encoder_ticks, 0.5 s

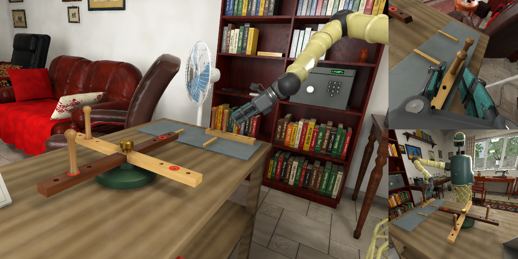R joints 111 47 43 130 20 49 101, 702 -147 881, 71 23 -67, 30 -95 0, 40. Torso joints 640. Base. Camera 349 793 1124, 49 -82 -30, -85 -53 7
3311,2585,2540,3523,2278,2602,3193,40,640,0,0,2048

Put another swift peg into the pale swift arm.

3296,2593,2536,3519,2257,2598,3195,40,640,0,0,2048
